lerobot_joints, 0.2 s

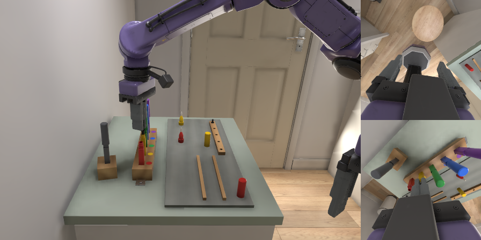R joints 130 17 -31 68 35 -73 39, 539 -533 121, 0 0 -100, -85 -52 0, 4. L joints 142 -4 40 91 -5 -69 67, 475 -7 165, 0 0 -100, 0 -100 0, 94. Torso joints 693. Camera 834 57 421, -54 -74 -40, -82 58 3
{"right_j1.pos": 129.8, "right_j2.pos": 16.6, "right_j3.pos": -30.5, "right_j4.pos": 68.3, "right_j5.pos": 35.5, "right_j6.pos": -72.6, "right_j7.pos": 39.5, "right_grip.pos": 5, "left_j1.pos": 142.4, "left_j2.pos": -3.8, "left_j3.pos": 39.6, "left_j4.pos": 90.8, "left_j5.pos": -4.9, "left_j6.pos": -69.4, "left_j7.pos": 66.9, "left_grip.pos": 100, "t1.pos": 693.0}

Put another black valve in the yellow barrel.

{"right_j1.pos": 128.7, "right_j2.pos": 16.7, "right_j3.pos": -30.3, "right_j4.pos": 68.5, "right_j5.pos": 35.5, "right_j6.pos": -71.3, "right_j7.pos": 38.8, "right_grip.pos": 0, "left_j1.pos": 142.4, "left_j2.pos": -3.8, "left_j3.pos": 39.7, "left_j4.pos": 90.8, "left_j5.pos": -4.9, "left_j6.pos": -69.4, "left_j7.pos": 66.9, "left_grip.pos": 100, "t1.pos": 692.9}
